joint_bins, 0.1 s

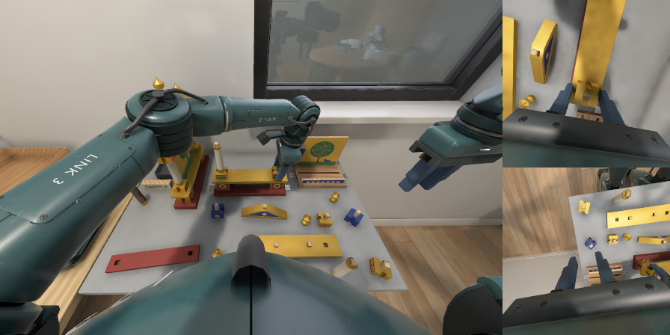R joints 127 81 -107 128 -73 102 -139, 319 -330 231, 0 1 -100, -11 99 1, 34. L joints 93 -13 -105 55 -83 88 -23, 484 -88 91, 0 17 -99, 100 1 0, 48. Torso joints 301. Base. Head 0 46. Camera 110 0 491, 70 0 -72, 0 -100 0

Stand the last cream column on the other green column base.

125 126 127 132 131 127 137 92 132 130 130 131 130 131 129 112 128 128 128 128 128 128
